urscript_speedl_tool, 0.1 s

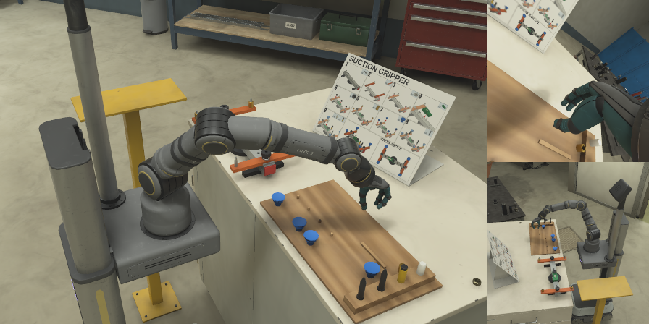R 339 866 1043, -1 100 1, 96 0 29, 26, tips 13 20 105, 20 59 106, 6 58 105. Base. Camera 1885, 0 57 82, 100 -1 0

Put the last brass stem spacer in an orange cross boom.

speedl(in_tool([-0.229, 0.035, 0.003, -0.02, -0.02, -0.16]), a=5)
rq_move(173)
set_thumb([0.000, 0.000, 0.000])
set_index([0.000, 0.000, 0.000])
set_middle([0.000, 0.000, 0.000])
set_base([0.000, 0.000, 0.00])
